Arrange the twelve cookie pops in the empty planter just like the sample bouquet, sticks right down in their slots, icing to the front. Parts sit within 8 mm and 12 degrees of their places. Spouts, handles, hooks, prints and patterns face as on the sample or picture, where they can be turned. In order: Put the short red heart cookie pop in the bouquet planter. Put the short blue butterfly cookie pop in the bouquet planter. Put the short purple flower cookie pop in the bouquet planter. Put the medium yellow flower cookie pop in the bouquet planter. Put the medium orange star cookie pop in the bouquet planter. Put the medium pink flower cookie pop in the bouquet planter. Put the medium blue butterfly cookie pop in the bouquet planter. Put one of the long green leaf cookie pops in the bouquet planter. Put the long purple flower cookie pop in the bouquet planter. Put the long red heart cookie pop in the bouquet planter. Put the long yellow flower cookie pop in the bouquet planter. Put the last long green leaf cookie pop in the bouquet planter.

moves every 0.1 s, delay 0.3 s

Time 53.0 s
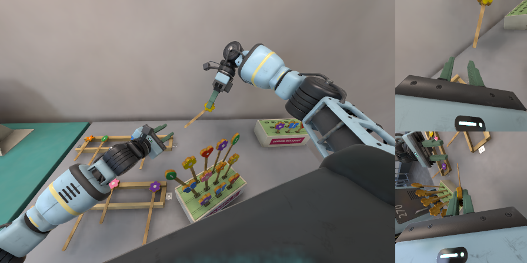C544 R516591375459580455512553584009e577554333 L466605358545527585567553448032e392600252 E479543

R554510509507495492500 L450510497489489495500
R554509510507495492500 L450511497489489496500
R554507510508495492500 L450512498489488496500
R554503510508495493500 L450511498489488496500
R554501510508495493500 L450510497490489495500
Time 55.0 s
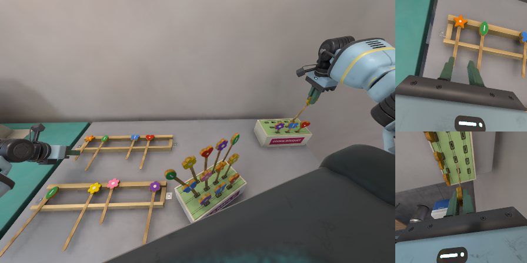C544 R631595391515599501493500600009e614547315 L363632349500582557600500501032e373583241 E479543

R502501500 L499502501
hold
hold
hold
hold
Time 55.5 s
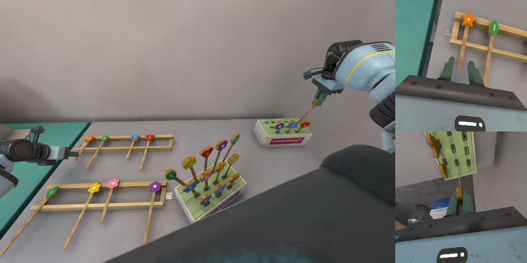C544 R635596391515599501494500600009e613548315 L361634350499583556600500502032e374583243 E479543

hold
R499500500
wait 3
R500501499 L501503503
R499502498 L501507506499500500500
R498506499 L501509507
R497510500 L501508506
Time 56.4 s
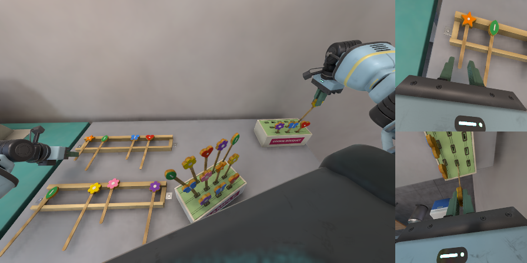C544 R635596391515599501494500600009e614548315 L361635351499583556600500502032e375583244 E479543

R496515500 L500508505
R495519499 L500507505
R495519499 L500507505
R495516499 L500506505
R496511500 L500505503
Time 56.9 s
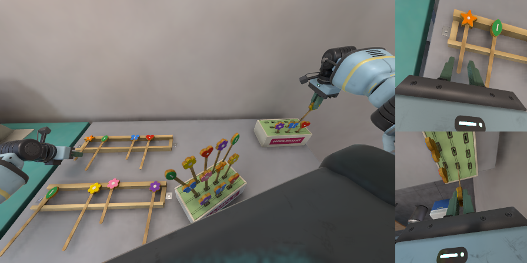C544 R633602391515599501494500600009e615549314 L362639354499583556600500502032e377584247 E479543

R498507500 L499503502
L500502501
hold
hold
R500500499500500500525 L500501500500500500476
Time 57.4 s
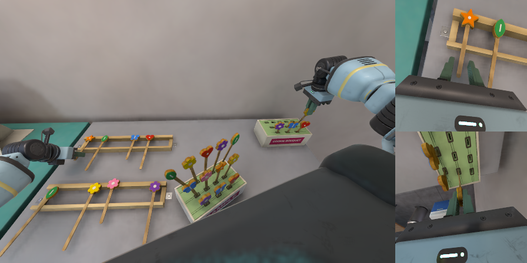C544 R631608391516599501494500600009e615552313 L362642356499583556600500502032e380585250 E479543

hold
L500500500
hold
hold
hold
R499498500 L500498499
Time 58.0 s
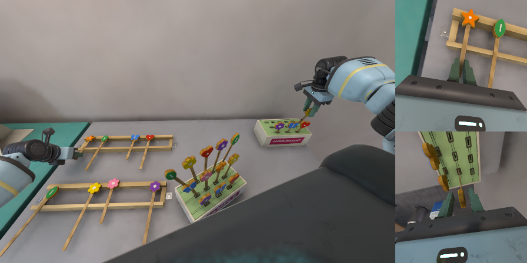C544 R631608390516599501494500600034e616552313 L362642356499583556600500502009e380585251 E479543

R498493500 L500494498
R495485499 L503487497501500500500
R490479498 L508480497502501501500
R480480494498501502500 L518478498504504502500
R467487490496502504500 L531479503507507502500e491498487
R456496487494503505500 L542483507509510503500
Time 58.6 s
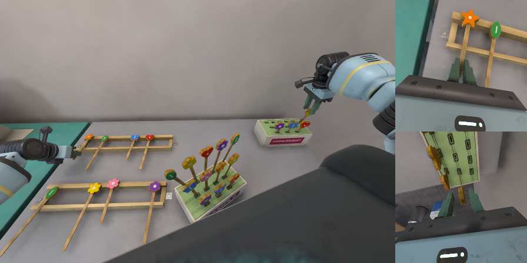C544 R629602390516599501494500600034e616550312 L363636355499582557600501502009e377584247 E479543

R449503485493504507500 L547485510511511504500
R446507484492505508500 L550489511511512504500
R446508484492505508500 L550490511511512504500
R446507485492505508500e493500507 L551490511512512504500
R445505485492505508500 L551492511512512504500
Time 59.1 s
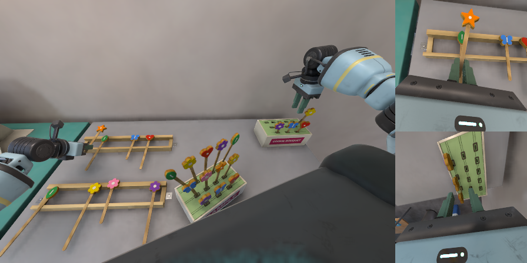C544 R605600383505599490500510600034e616550313 L385627358505571570598508485009e375586242 E479543

R445501487492505508500 L550492511511511504500
R445498488492505508500 L551491511511511504500e511508508
R445496489492504508500 L552492510512512504500
R445492490492504508500 L551492509512512504500
R445488491492505508500 L551493508511512504500
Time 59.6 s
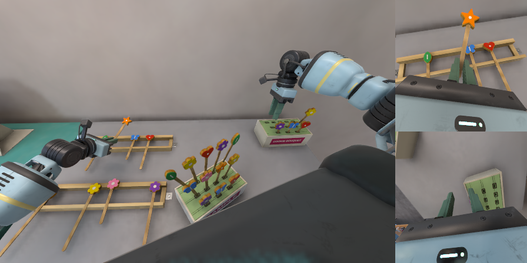C544 R579602376492597477506523597034e612551316 L410623363515557581593520468009e379591244 E479543

R446484493493505508500 L551492508511511504500
R448482494493505507500 L551492508512511504500
R448479494492505507500 L552493508512512504500
R448477495492505508500e474494512 L551492507511512504500
R449475496493505508500 L551491507511511504500
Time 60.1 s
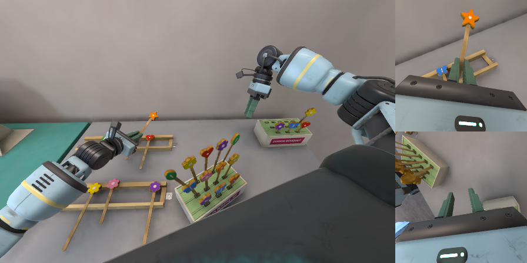C544 R549596371476591465510538592034e602552323 L438618368530541586582535455009e387597250 E479543

R451474497493505508500 L551491506511511504500
R452475497492504508500 L550493506511511504500
R455475497493504507500 L544489506510510504500
R461479498495504505500 L536489504508507503500
R472486498497503503500 L526491502505505502500
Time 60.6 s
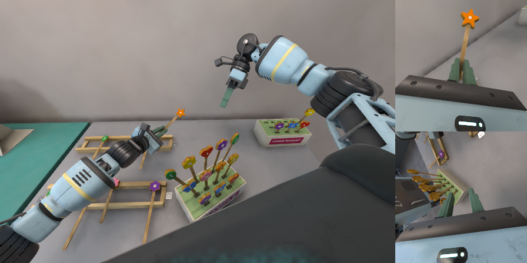C544 R518582369459579455512554583034e584549331 L469614373548523585567553448009e401600260 E479543

R482492498498501502500 L516493501
R491496498 L508494501
R497500499
hold
hold
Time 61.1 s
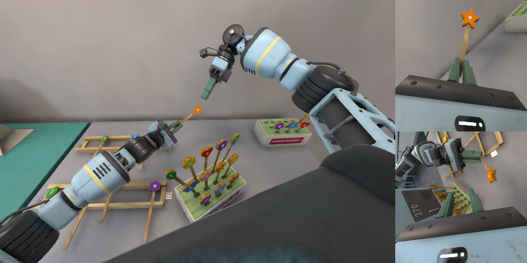C544 R505575368453574452512559580034e575548333 L482609374554518582560560447009e407598265 E479543

hold
R500503503 L499498496
R500506507 L499495492
R500509511 L499492488
R499511514 L500489486
R497514513501500500500 L499490486
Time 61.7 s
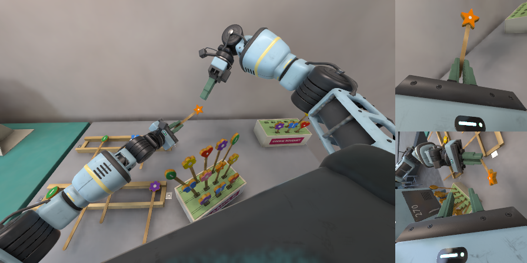C544 R504576369453574452512559580034e574548334 L482608373554518582561560447009e406599264 E479543

R496517509 L499491487
R493520500 L500494491
R489521493 L500497495
R489518491
R492513492500500500475
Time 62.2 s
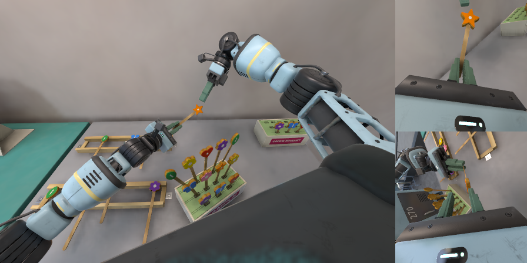C544 R503583374453574452512559580034e568551335 L481603366554518582561559447009e403601260 E479543

R496507496
L501500500
hold
L501500500500500500512
hold
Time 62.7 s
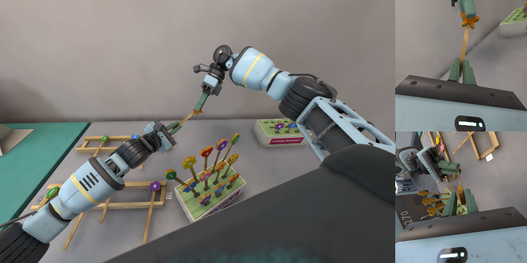C544 R499591371453574452512559580010e570555334 L481603365554518582561559447009e402601260 E479543

L500500500
hold
L499500500500500500511
R503496502 L497500497
R508494505 L493500492
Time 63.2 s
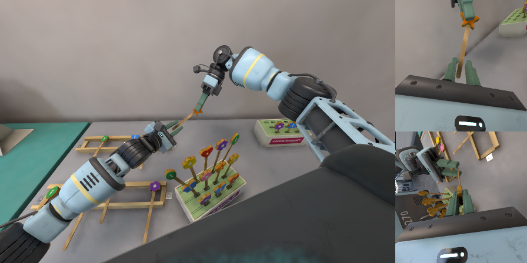C544 R499591371453574452511559580010e569555334 L481603365554518582561559447021e403601260 E479543

R520496508501499498500 L486502485497498499500
R532500509503497495500 L480505480494495499500
R544505510506496492500 L474508474490490498500
R552511510508494490500 L470511470486486496500
R557513510509493489500 L468513468483484495500e489513474
